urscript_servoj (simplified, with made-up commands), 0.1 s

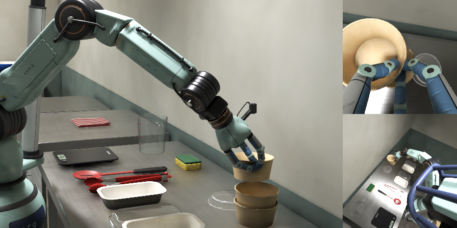R joints -7 31 87 44 29 40, 663 173 162, 48 41 -77, 44 -88 -19, 1, tips 0 -9 147, 6 5 146, -7 5 146. Torso joints 297. Camera 913 -1011 532, -37 91 -20, 92 38 2
servoj([-0.1294, 0.5399, 1.5163, 0.7642, 0.5016, 0.6976])
rq_move(252)
set_thumb([0.000, -0.009, 0.147])
set_index([0.006, 0.005, 0.146])
set_middle([-0.007, 0.005, 0.146])
set_torso([0.297])

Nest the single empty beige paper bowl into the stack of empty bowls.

servoj([-0.0882, 0.5750, 1.4627, 0.7574, 0.5249, 0.6987])
rq_move(255)
set_thumb([0.000, -0.002, 0.144])
set_index([0.000, 0.000, 0.142])
set_middle([-0.001, 0.001, 0.142])
